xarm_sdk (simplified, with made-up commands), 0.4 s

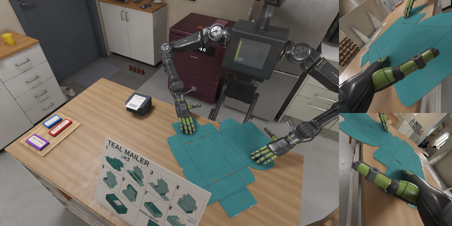R 439 -207 836, 3 2 -100, 64 77 4, 96, tips 123 19 41, 27 144 97, 3 154 102, -18 145 98, -39 125 83. L 422 269 832, 2 -4 -100, -71 70 -4, 96, tips 123 -19 41, 27 -147 93, 9 -156 98, -18 -146 95, -39 -125 83. Base. Camera 1169 68 1702, -62 -32 -71, -48 87 3
right.set_servo_cartesian([438.9, -207.2, 836.2, 177.8, 0.7, 140.1])
right.set_gripper_position(850)
right.move_thumb(123.2, 19.0, 41.3)
right.move_index(26.7, 143.5, 97.0)
right.move_middle(3.4, 153.5, 101.7)
right.move_ring(-17.7, 144.9, 97.6)
right.move_little(-39.2, 124.9, 83.1)
left.set_servo_cartesian([422.1, 269.5, 831.7, -177.5, -0.7, -134.3])
left.set_gripper_position(850)
left.move_thumb(123.3, -18.8, 41.1)
left.move_index(27.2, -147.0, 92.5)
left.move_middle(8.9, -156.3, 97.8)
left.move_ring(-17.6, -146.5, 95.5)
left.move_little(-39.1, -125.0, 83.0)
base.move(0.0, 0.0, 0.0)

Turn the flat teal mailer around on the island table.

right.set_servo_cartesian([408.1, -172.0, 830.1, 179.7, -0.1, 154.7])
right.move_thumb(123.2, 19.0, 41.2)
right.move_index(26.5, 143.7, 96.1)
right.move_middle(12.8, 147.5, 108.2)
right.move_ring(-16.9, 145.0, 97.1)
right.move_little(-39.1, 124.4, 83.9)
left.set_servo_cartesian([439.3, 296.4, 825.0, -180.4, -1.0, -123.1])
left.move_thumb(123.8, -18.9, 41.2)
left.move_index(27.2, -143.8, 96.3)
left.move_middle(-6.3, -141.8, 111.8)
left.move_ring(-17.9, -140.3, 102.8)
left.move_little(-39.2, -125.1, 83.0)
base.move(-0.2, 0.0, 0.0)
